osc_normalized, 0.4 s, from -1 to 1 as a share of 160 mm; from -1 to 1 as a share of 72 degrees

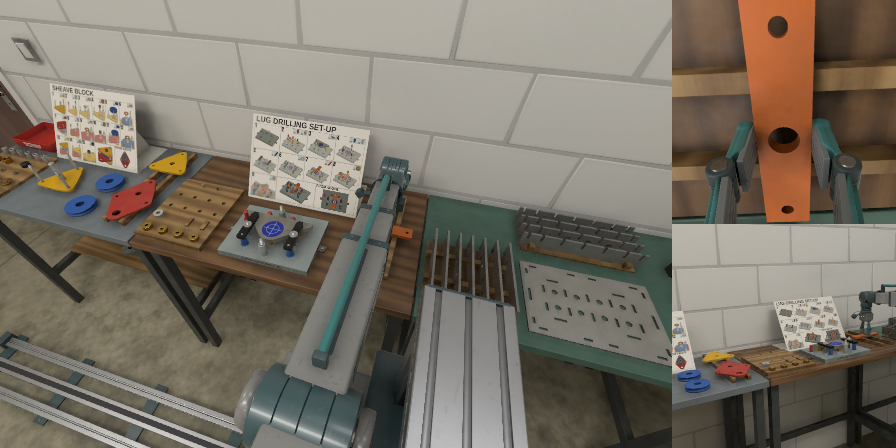R 34 -637 38, 1 0 -100, -2 -100 0, 40. Base. Camera -21 93 786, 20 -67 -72, -96 -29 0

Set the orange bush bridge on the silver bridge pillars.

[0.183, 0.069, 0.151, -0.001, 0.006, -0.090, 0.40, 0.000, 0.000, 0.000]
